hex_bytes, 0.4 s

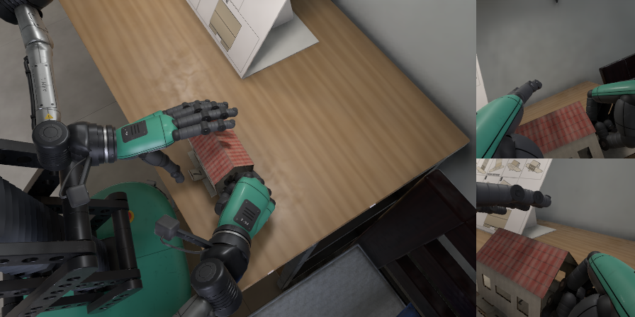R -29 648 254, -22 76 61, 66 -34 67, 0, tips 21 44 81, 20 39 121, 6 43 74, -10 40 66, -22 39 60. L -88 600 272, 60 79 -7, -74 53 -41, 96, tips 15 1 125, 27 -143 97, 4 -153 102, -17 -145 97, -38 -123 85. Base. Camera 659, -3 91 42, 100 3 0

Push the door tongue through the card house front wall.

7FD7FE810800800800FFF8008008007F48308168008008008008008008008008007C277085C7FC810818000800800800800800800800800800800800800800800800800800800
